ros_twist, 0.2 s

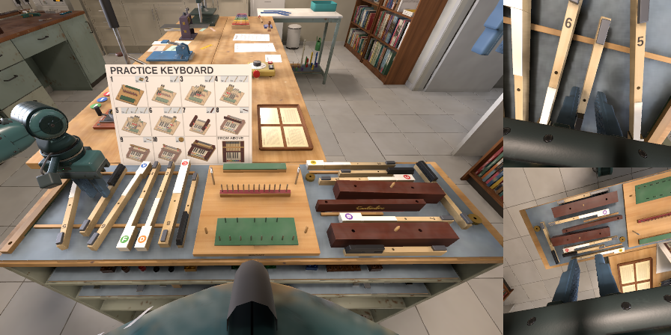R 426 -324 404, 0 0 -100, 0 100 0, 24. L 452 389 61, 0 -1 -100, 0 100 -1, 23. Base. Head 0 45. Camera 111 0 486, 71 0 -70, 0 -100 0

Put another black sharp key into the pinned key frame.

right_twist: {linear: {x: 0.012, y: -0.271, z: -0.004}, angular: {x: 0.00, y: 0.00, z: 0.00}}
right_gripper: {position: 0.024}
left_twist: {linear: {x: 0.000, y: 0.000, z: -0.003}, angular: {x: 0.00, y: 0.00, z: 0.00}}
left_gripper: {position: 0.023}
cmd_vel: {linear: {x: 0.000, y: 0.000}, angular: {z: 0.00}}
head: {pan: 0.00, tilt: 0.00}
